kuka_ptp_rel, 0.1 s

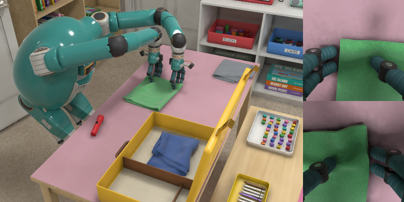R joints 141 13 -93 74 110 -78 1, 438 175 22, 1 -3 -100, 7 100 -3, 44, tips 0 -31 145, 12 30 147, -12 30 146. L joints 115 62 -74 93 -85 88 -37, 567 160 20, 0 -3 -100, -6 -100 3, 43, tips 0 31 145, 12 -30 147, -12 -30 147. Torso joints 295. Base. Camera 1080 -1262 978, -34 74 -58, 91 41 -1

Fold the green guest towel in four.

R: PTP_REL {A1 -0.17, A2 -0.08, A3 -0.08, A4 -0.04, A5 -0.14, A6 0.12, A7 0.01}
L: PTP_REL {A1 -0.10, A2 -0.04, A3 -0.03, A4 -0.03, A5 -0.08, A6 -0.10, A7 -0.02}
L: GRIP(43.6)
